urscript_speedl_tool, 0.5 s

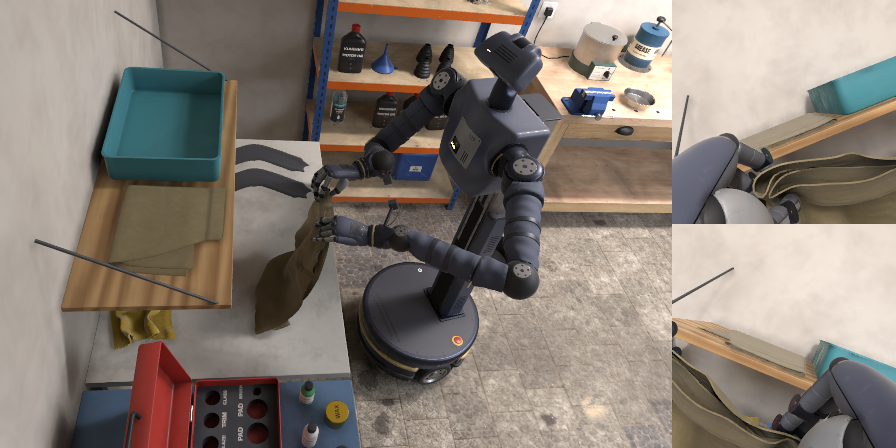R 99 1106 1122, -53 72 -44, -78 -62 -8, 0, tips 15 34 125, 21 49 125, 4 49 126, -12 47 122, -28 64 109. L 113 1108 990, -61 73 31, 78 61 9, 0, tips 23 -55 118, 21 -71 125, 4 -46 125, -12 -55 122, -27 -87 110. Base. Camera 2204, 10 73 68, 99 -13 0

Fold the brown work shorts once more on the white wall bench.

speedl(in_tool([0.013, 0.054, -0.034, 0.00, 0.00, 0.00]), a=5) # right
rq_move(255) # right
set_thumb([-0.001, -0.006, 0.003]) # right
set_index([0.000, 0.002, 0.003]) # right
set_middle([0.000, 0.002, 0.001]) # right
set_ring([0.000, 0.000, 0.000]) # right
set_little([0.000, -0.002, 0.000]) # right
speedl(in_tool([0.013, -0.054, -0.033, 0.00, 0.00, 0.00]), a=5) # left
rq_move(255) # left
set_thumb([0.000, 0.000, 0.000]) # left
set_index([0.000, 0.000, 0.000]) # left
set_middle([0.000, 0.000, 0.000]) # left
set_ring([0.000, 0.000, 0.000]) # left
set_little([0.000, 0.000, 0.000]) # left
set_base([0.000, 0.000, 0.000])
